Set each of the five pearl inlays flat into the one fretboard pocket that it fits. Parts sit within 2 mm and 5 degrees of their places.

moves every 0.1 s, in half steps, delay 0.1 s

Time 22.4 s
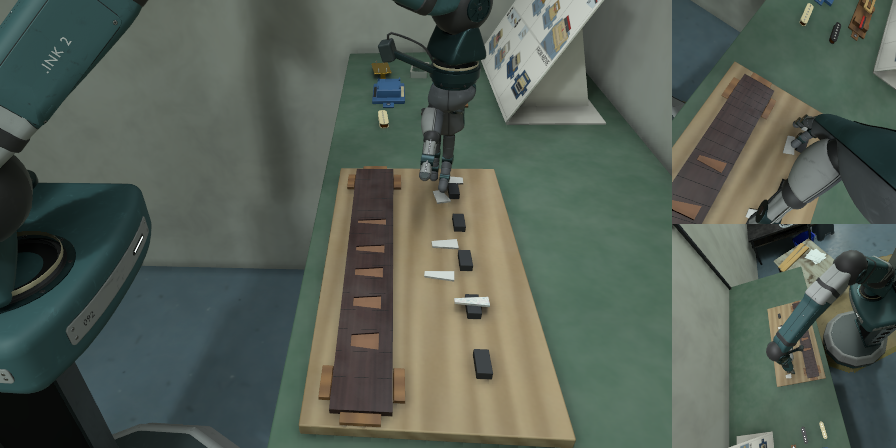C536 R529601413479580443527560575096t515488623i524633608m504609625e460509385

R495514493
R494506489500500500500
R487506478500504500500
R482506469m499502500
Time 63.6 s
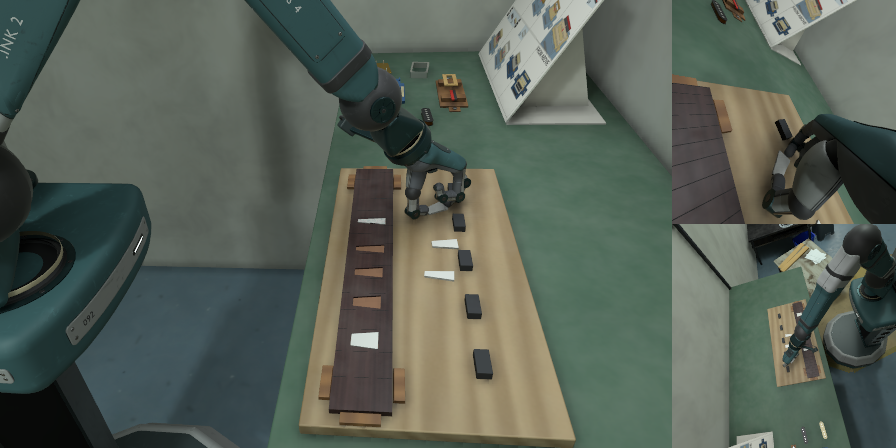C536 R532616412503600494589500545016t517525607i517568607m506544568e450499378

R498494499m500500497
R492480488500502500500
R482462469503508500500m500500497
R469458441504514501500
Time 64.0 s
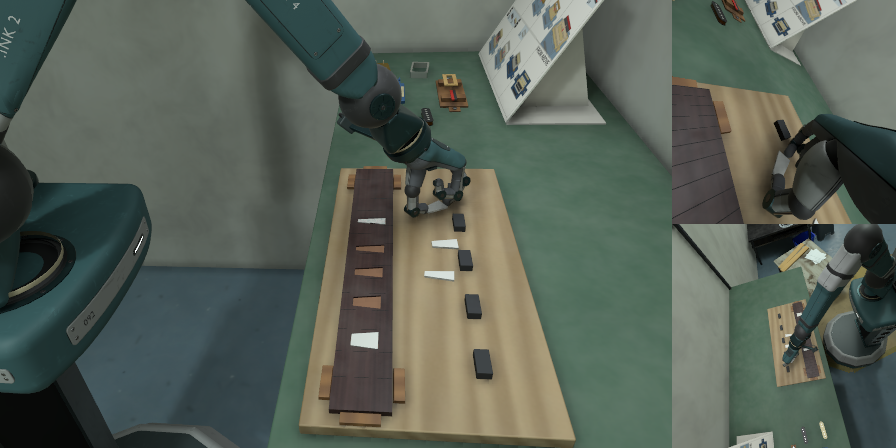C536 R531613411503600494590500544016t517525607i517568608m506544565e447496376

R458468418504522501500
R450482406506526502500m500501499
R447490400506528502500
R446494397506530502500
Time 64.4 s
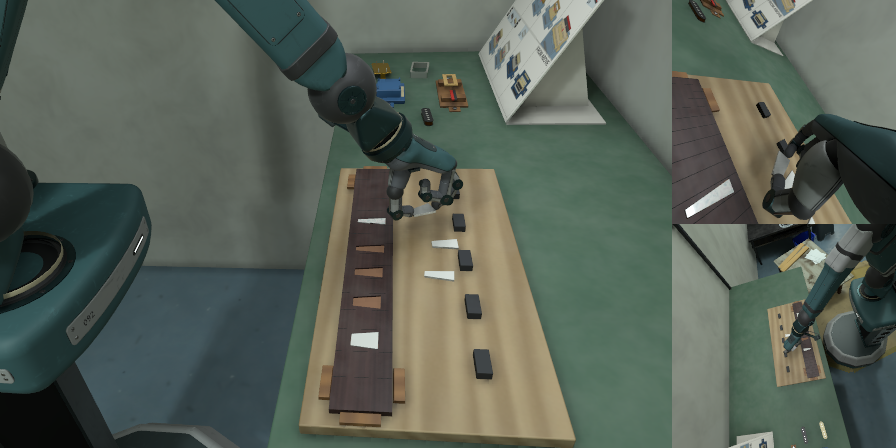C536 R522607395502600497596499529016t517525607i517568608m506544563e436489368

R446496394506532502500
R446500394506534502500
R446504394506536502500
R448510399506534502500
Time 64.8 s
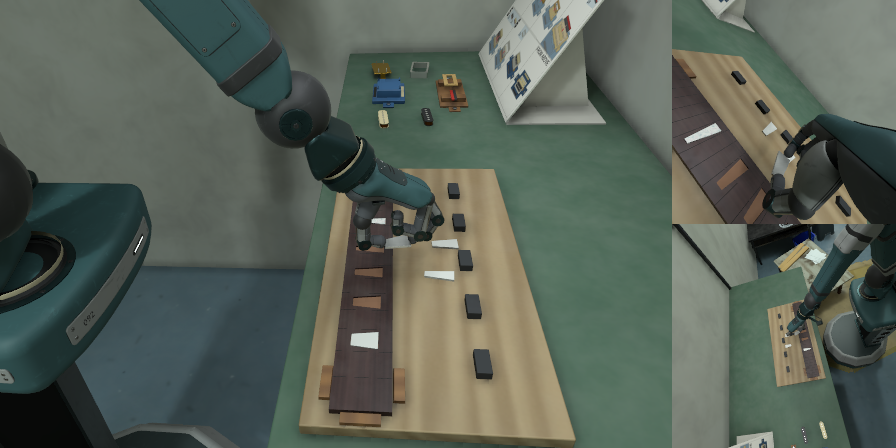C536 R511606375501600502600499507016t517525607i517568608m506545563e426485361

R454516409504532501500
R469522433503522500500
R483522461500512500500
R495516482
